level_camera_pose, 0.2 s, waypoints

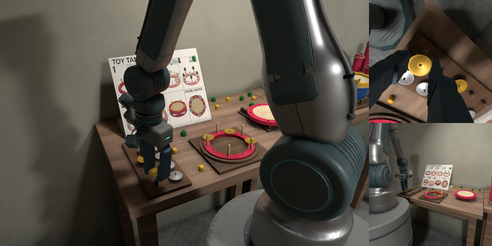R -93 436 556, -4 100 4, -75 -6 66, 34. Camera 491, -1 48 88, 100 1 0
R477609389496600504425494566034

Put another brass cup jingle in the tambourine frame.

R480603390496600504427495568030
